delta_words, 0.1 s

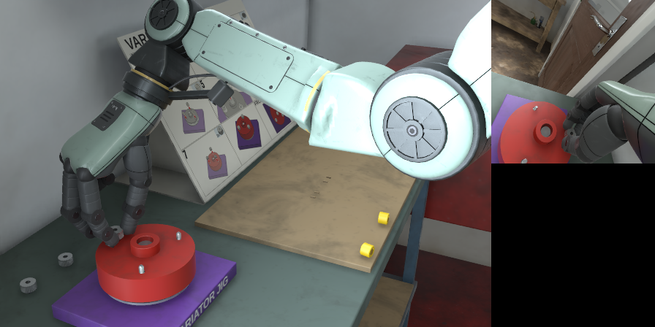R -164 385 620, 0 100 0, -78 0 -62, 10, tips 20 42 148, 32 69 150, 8 71 149, -14 51 67. Camera 1278, 0 43 90, 100 0 0

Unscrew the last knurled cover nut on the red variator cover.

R left 1 up 1 ccw 3t499500500i500501500m500501500r500500500
